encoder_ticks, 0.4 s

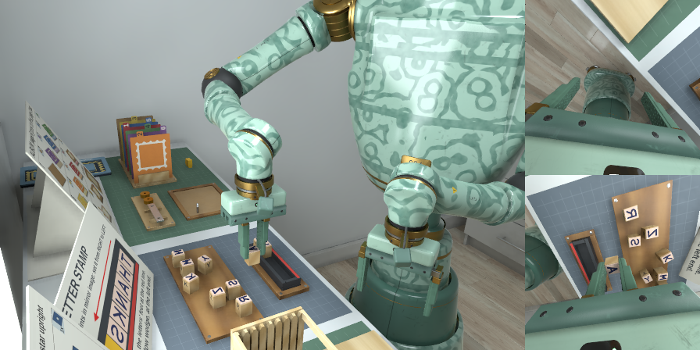R joints 51 41 -69 100 89 -103 27, 428 -209 866, 1 0 -100, 86 -51 1, 23. L joints 12 -3 -35 98 53 -136 86, 345 42 819, 0 0 -100, 0 -100 0, 110. Torso joints 398. Base. Camera 1010 177 1315, -78 -49 -39, -54 84 2
2627,2517,1261,3186,3061,876,2351,23,2187,2011,1650,3165,2648,506,3031,110,398,0,0,2048

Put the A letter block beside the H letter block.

2562,2605,1236,3351,3020,896,2427,17,2188,2011,1649,3165,2648,507,3031,110,398,0,0,2048
